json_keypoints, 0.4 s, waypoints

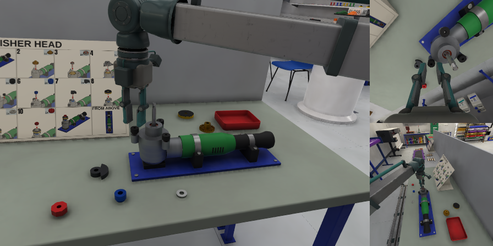R 808 -562 141, 0 0 -100, -80 60 0, 23. Base. Camera 846 -4 403, -25 -86 -44, -97 25 7
{"arm": {"points": [808.2, -561.8, 261.3, 825.3, -574.8, 141.2, 790.7, -549.1, 141.3]}, "base": [0.0, 0.0, 0.000]}

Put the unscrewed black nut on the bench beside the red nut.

{"arm": {"points": [808.2, -562.1, 244.4, 805.4, -583.3, 124.3, 810.5, -540.5, 124.4]}, "base": [-0.2, 0.0, 0.000]}
